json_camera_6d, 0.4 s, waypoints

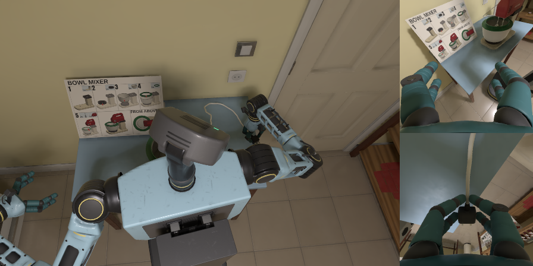R 248 12 1341, 5 60 80, 85 -45 28, 2, tips 19 -7 132, 19 11 132, -19 24 131, -19 -22 131. L -550 192 980, 47 -37 80, 77 62 -16, 100, tips 19 58 131, 19 -58 131, -19 -58 131, -19 58 131. Base. Camera 1244, 4 -49 -87
{"right": {"position": [0.248, 0.012, 1.341], "rotation": [-0.529, -0.663, 0.529, 0.847, -0.449, 0.284], "gripper": 0.002, "thumb": [0.019, -0.007, 0.132], "index": [0.019, 0.011, 0.132], "middle": [-0.019, 0.024, 0.131], "ring": [-0.019, -0.022, 0.131]}, "left": {"position": [-0.550, 0.192, 0.980], "rotation": [0.442, -0.692, -0.571, 0.767, 0.622, -0.161], "gripper": 0.100, "thumb": [0.019, 0.058, 0.131], "index": [0.019, -0.058, 0.131], "middle": [-0.019, -0.058, 0.131], "ring": [-0.019, 0.058, 0.131]}, "base": [0.000, 0.000, 0.000]}

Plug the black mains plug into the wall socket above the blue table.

{"right": {"position": [0.241, -0.018, 1.333], "rotation": [-0.790, -0.461, 0.405, 0.607, -0.681, 0.409], "gripper": 0.000, "thumb": [0.019, 0.014, 0.120], "index": [0.019, -0.017, 0.115], "middle": [-0.019, -0.003, 0.120], "ring": [-0.019, 0.004, 0.120]}, "left": {"position": [-0.551, 0.192, 0.980], "rotation": [0.441, -0.693, -0.571, 0.767, 0.621, -0.161], "gripper": 0.100, "thumb": [0.019, 0.058, 0.131], "index": [0.019, -0.057, 0.132], "middle": [-0.019, -0.058, 0.131], "ring": [-0.019, 0.058, 0.131]}, "base": [0.000, 0.000, 0.000]}
